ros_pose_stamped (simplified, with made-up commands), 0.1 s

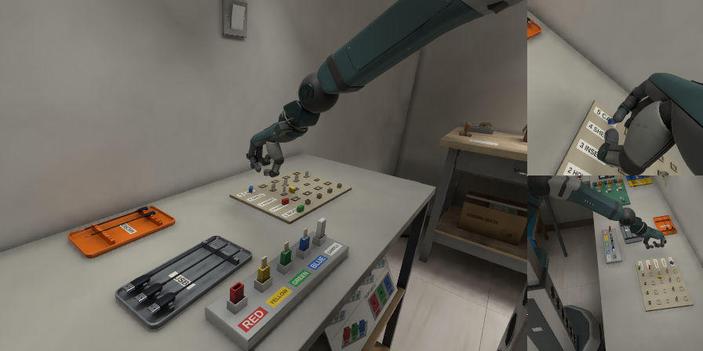R -3 -645 87, -1 -5 -100, -11 -99 5, 5, tips 17 33 106, 18 61 108, 6 44 74. Base. Camera 505 -227 328, -73 -59 -35, -65 76 5
pose: {position: {x: -0.0030, y: -0.6454, z: 0.0867}, orientation: {x: 0.998, y: -0.058, z: -0.003, w: 0.027}}
gripper: {position: 0.0048}
thumb: {thumb_x: 0.0174, thumb_y: 0.0327, thumb_z: 0.1060}
index: {index_x: 0.0180, index_y: 0.0612, index_z: 0.1076}
middle: {middle_x: 0.0063, middle_y: 0.0438, middle_z: 0.0739}
base: {forward: 0.0000, left: 0.0000, turn_left: 0.000}

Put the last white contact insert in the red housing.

pose: {position: {x: -0.0025, y: -0.6454, z: 0.0866}, orientation: {x: 0.998, y: -0.058, z: -0.004, w: 0.027}}
gripper: {position: 0.0047}
thumb: {thumb_x: 0.0173, thumb_y: 0.0325, thumb_z: 0.1059}
index: {index_x: 0.0184, index_y: 0.0609, index_z: 0.1075}
middle: {middle_x: 0.0063, middle_y: 0.0438, middle_z: 0.0743}
base: {forward: -0.0471, left: 0.0001, turn_left: -0.007}
